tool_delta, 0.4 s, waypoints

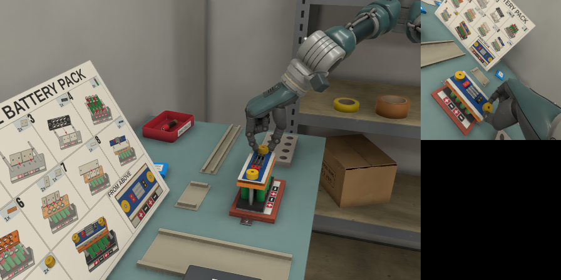R 114 414 823, 0 100 0, -100 0 3, 8, tips 15 30 124, 15 62 125, 7 44 63, -10 43 56, -22 42 50. Base. Camera 517, 0 44 90, 100 0 0

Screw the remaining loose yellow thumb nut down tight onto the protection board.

R500501499500499599492t502513496i502487495m500500500r500500500l501499500 B500500500
